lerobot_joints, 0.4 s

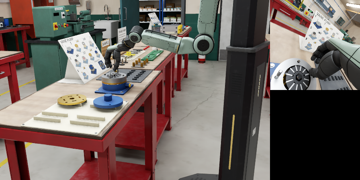R joints -22 -3 107 -27 -59 34, 588 135 119, 26 -2 -97, 96 -12 26, 27, tips 19 33 149, 31 79 150, 8 79 150, -13 48 80. Torso joints 813. Base. Camera -507 1352 490, 58 -76 -30, -80 -60 -2
{"j1.pos": -22.5, "j2.pos": -3.2, "j3.pos": 107.0, "j4.pos": -26.6, "j5.pos": -58.6, "j6.pos": 34.3, "grip.pos": 23, "thumb_x.pos": 19.0, "thumb_y.pos": 33.2, "thumb_z.pos": 149.2, "index_x.pos": 31.2, "index_y.pos": 79.0, "index_z.pos": 150.1, "middle_x.pos": 8.1, "middle_y.pos": 78.9, "middle_z.pos": 150.1, "ring_x.pos": -13.4, "ring_y.pos": 48.5, "ring_z.pos": 79.5, "t1.pos": 813.4, "forward.pos": 0.0, "left.pos": 0.0, "turn_left.pos": 0.0}

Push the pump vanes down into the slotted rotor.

{"j1.pos": -22.8, "j2.pos": -2.5, "j3.pos": 103.4, "j4.pos": -30.3, "j5.pos": -57.5, "j6.pos": 38.9, "grip.pos": 23, "thumb_x.pos": 18.6, "thumb_y.pos": 32.7, "thumb_z.pos": 149.0, "index_x.pos": 31.2, "index_y.pos": 79.0, "index_z.pos": 150.1, "middle_x.pos": 8.1, "middle_y.pos": 78.3, "middle_z.pos": 150.1, "ring_x.pos": -13.4, "ring_y.pos": 48.5, "ring_z.pos": 79.6, "t1.pos": 813.4, "forward.pos": -0.1, "left.pos": 0.0, "turn_left.pos": 0.0}
